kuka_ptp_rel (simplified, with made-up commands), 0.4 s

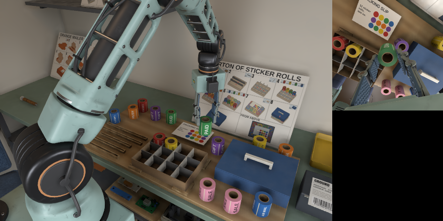R joints 18 37 21 94 -16 51 -38, 564 -33 173, 2 -1 -100, 73 -68 2, 47. Torso joints 381. Base. Camera -111 -341 664, 69 49 -53, 57 -82 -3

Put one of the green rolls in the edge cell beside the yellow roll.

PTP_REL {A1 -2.08, A2 -6.66, A3 0.37, A4 14.87, A5 0.36, A6 -8.28, A7 5.13}
GRIP(35.1)
